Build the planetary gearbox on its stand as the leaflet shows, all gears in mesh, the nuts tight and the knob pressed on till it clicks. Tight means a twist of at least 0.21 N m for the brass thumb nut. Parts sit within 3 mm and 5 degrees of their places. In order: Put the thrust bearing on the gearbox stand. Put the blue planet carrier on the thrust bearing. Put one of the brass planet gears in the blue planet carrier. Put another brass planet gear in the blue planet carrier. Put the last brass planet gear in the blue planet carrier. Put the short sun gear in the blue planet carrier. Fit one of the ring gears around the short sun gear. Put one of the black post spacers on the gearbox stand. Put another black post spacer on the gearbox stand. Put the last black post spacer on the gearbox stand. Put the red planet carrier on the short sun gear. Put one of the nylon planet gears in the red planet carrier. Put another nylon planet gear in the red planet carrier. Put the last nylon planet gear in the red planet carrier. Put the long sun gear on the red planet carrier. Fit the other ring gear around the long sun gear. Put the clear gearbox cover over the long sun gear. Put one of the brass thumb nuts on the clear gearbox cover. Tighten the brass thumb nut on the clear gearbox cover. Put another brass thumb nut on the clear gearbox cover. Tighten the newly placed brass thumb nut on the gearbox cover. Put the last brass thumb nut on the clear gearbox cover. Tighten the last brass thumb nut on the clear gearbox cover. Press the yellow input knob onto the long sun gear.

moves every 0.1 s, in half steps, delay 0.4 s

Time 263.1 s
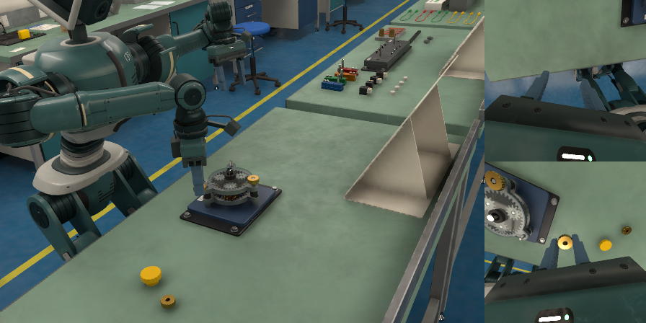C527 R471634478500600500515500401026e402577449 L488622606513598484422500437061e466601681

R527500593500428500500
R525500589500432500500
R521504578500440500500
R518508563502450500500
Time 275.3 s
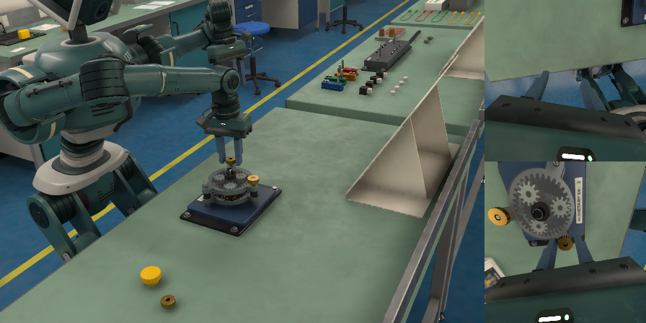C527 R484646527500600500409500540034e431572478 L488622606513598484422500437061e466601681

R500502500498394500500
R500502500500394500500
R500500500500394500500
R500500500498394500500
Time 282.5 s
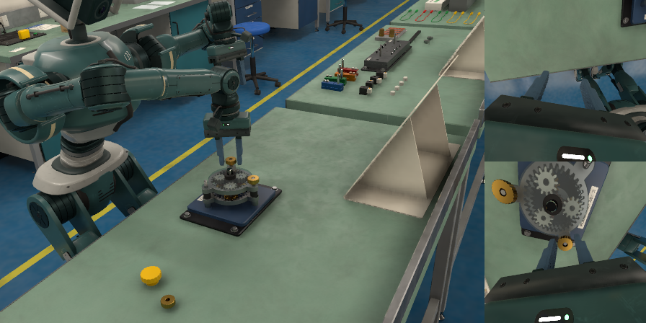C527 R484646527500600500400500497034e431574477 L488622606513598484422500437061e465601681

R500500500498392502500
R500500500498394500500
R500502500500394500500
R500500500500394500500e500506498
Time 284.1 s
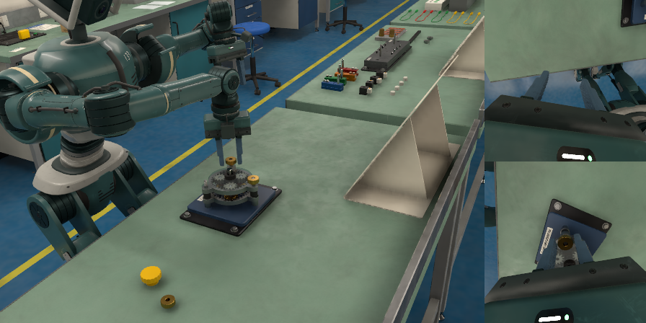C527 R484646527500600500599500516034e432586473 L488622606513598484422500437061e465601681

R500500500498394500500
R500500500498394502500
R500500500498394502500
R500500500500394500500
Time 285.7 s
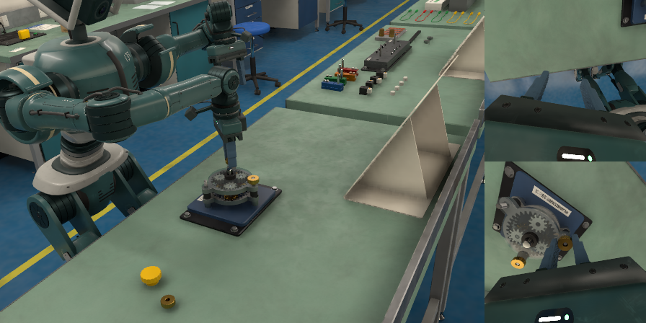C527 R484646527500600500484500599026e432588473 L488622606513598484422500437061e465601681

R500500500502606498500
R500500500502608498500
R500500498502606498500
R500500498502606498500e498488500
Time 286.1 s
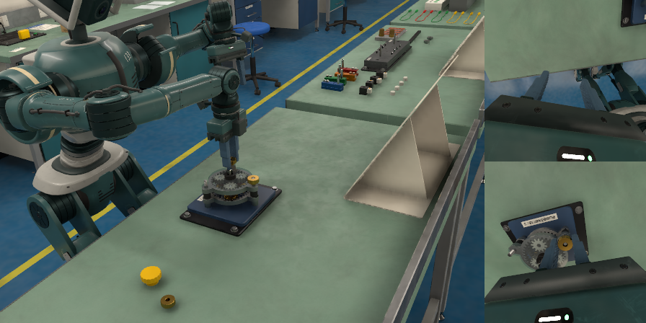C527 R484646527500600499561501580026e432587473 L488622606513598484422500437061e465601681

R500500498502606498500
R500500498500606498500
R498500498500608498500
R498500498500608498500
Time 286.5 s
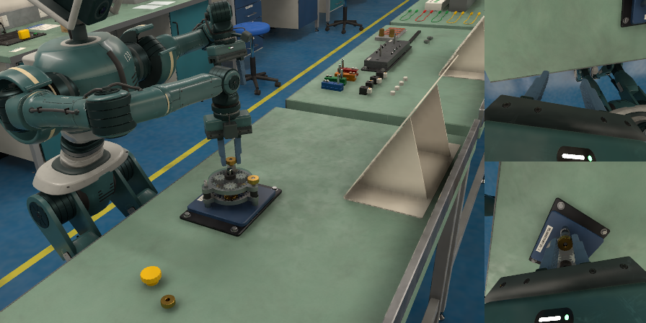C527 R484646527500600500600501510026e432586474 L488622606513598484422500437061e466601681

R498502498500608500500
R498502500500606500500
R498502500502606500500e499484504
R498502500502606500500
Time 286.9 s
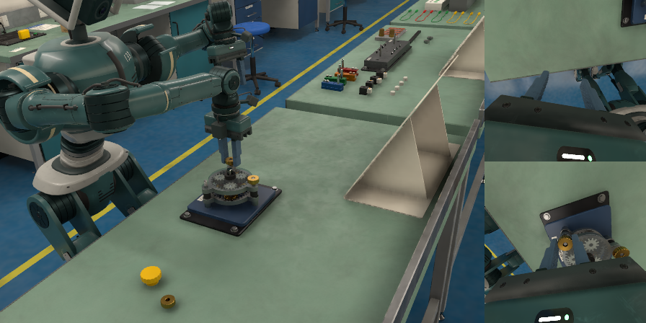C527 R485646527500600500575500434026e432584474 L488622606513598484422500437061e466601681

R498502500502606500500
R498502500502606500500
R498502500502606500500
R498500500502606500500
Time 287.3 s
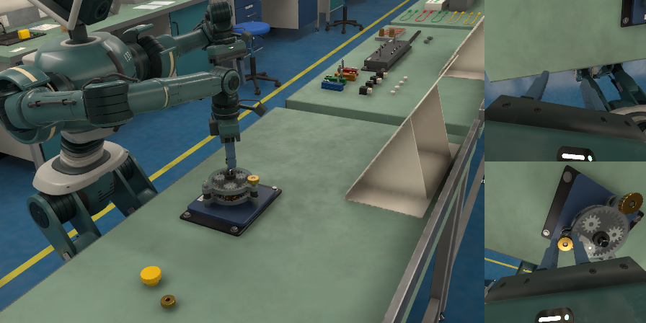C527 R485646527500600500502500400026e432581474 L488622606513598484422500437061e466601681

R498500500502606500500
R498502500502606498500
R498502500502606498500
R500500500502608500500
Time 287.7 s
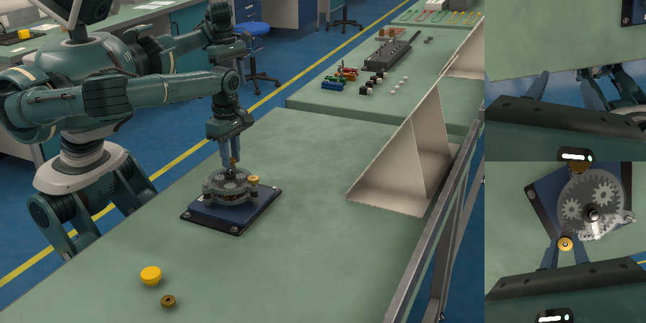C527 R485646527500600500429500430026e431579475 L488622606513598484422500437061e466601681

R500500500500600500500
R500500500500560500500
R500500500500520500500
hold
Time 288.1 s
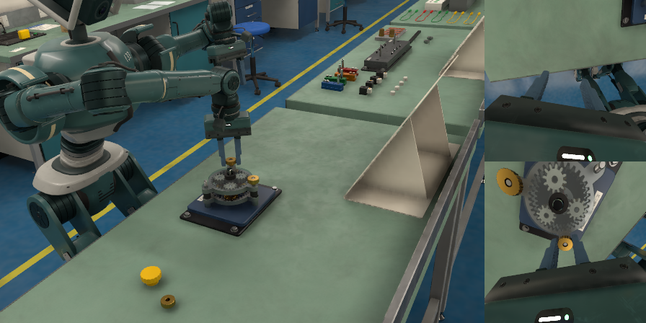C527 R484646527500600500400500504026e431576476 L488622606513598484422500437061e466601681

hold
R500500500500500500514
R500500500500500500508
hold
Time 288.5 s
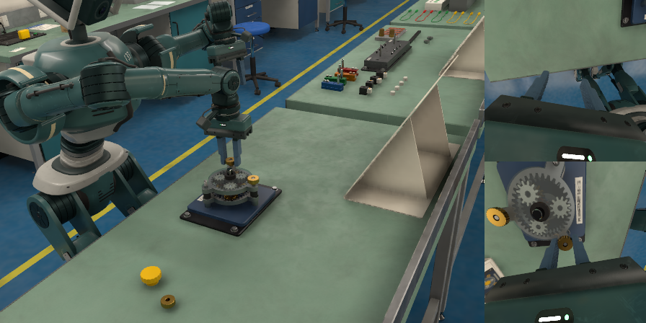C527 R484646527500600500409500541026e431574477 L488622606513598484422500437061e466601681

hold
R500500500500492500500
R500500500500454500500e498500498
R500500500500414500500
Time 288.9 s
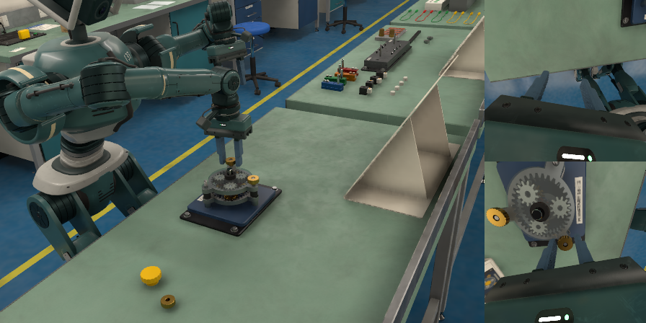C527 R484646527500600500409500541034e431574477 L488622606513598484422500437061e466601681

R500500500500396500500
R500502500498394500500
R500500500498394500500
R500500500498394500500
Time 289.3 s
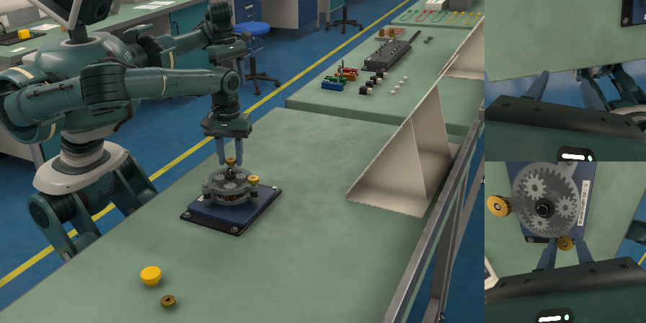C527 R484646527500600500401500517034e431574477 L488622606513598484422500437061e466601681

R500500500500394500500
R500500500500394502500
R500500500498394500500
R500500500498392500500
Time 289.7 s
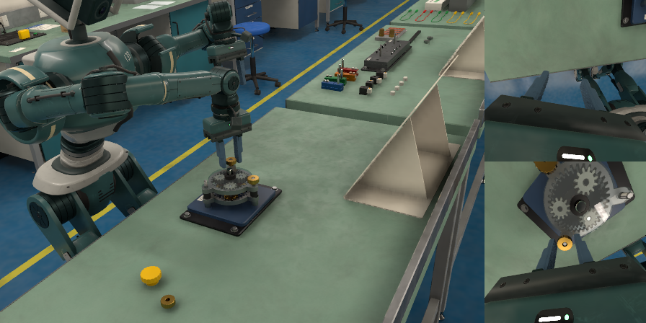C527 R484646527500600500420500440034e431577476 L488622606513598484422500437061e465601681

R500500500500392500500
R502500500500394500500
R500502500498394500500
R500500500498394500500
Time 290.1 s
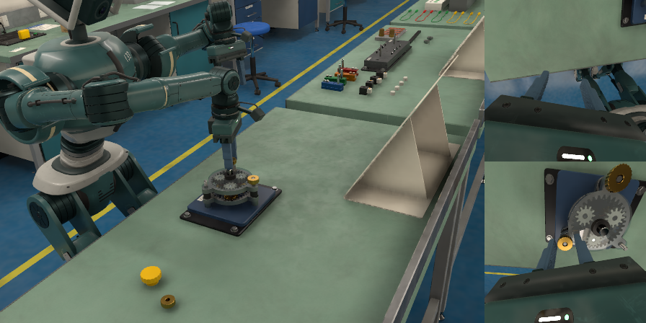C527 R484646527500600500489500401034e431581474 L488622606513598484422500437061e465601681

R500500500498394500500
R500500500500394502500
R500500500500394502500e500502500
R500500500498394500500
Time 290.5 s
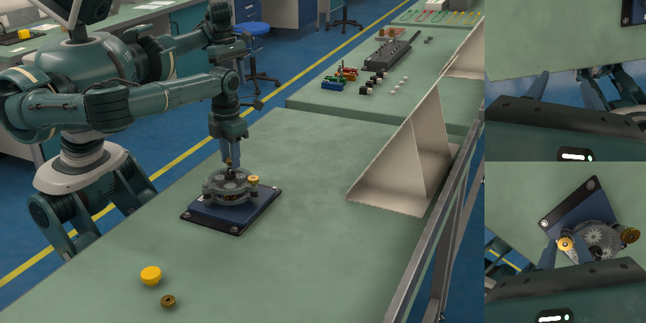C527 R484646527500600500565500424034e432584474 L488622606513598484422500437061e465601681

R500500502498392500500
R500500500500394500500
R500500500500394500500
R500500500498394500500
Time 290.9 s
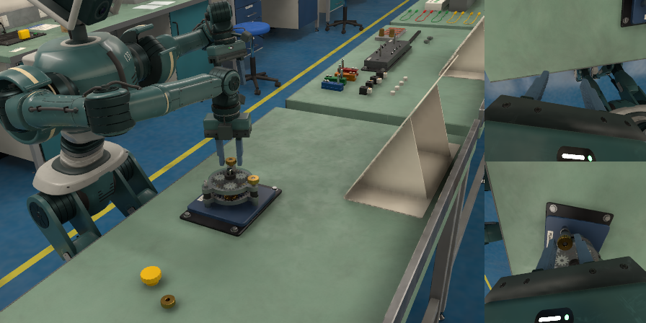C527 R484646527500600500600500496034e432585474 L488622606513598484422500438061e466601681

R500500500498394500500
R500500500498392502500
R500500500498394502500
R500500500500394500500
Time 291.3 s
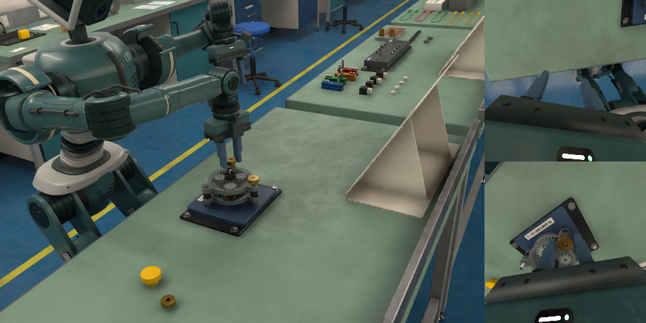C527 R484646527500600500571500570034e432587473 L488622606513598484422500437061e466601681

R500500500500392500500
R500500500498400500481
R500500500498440500500
hold
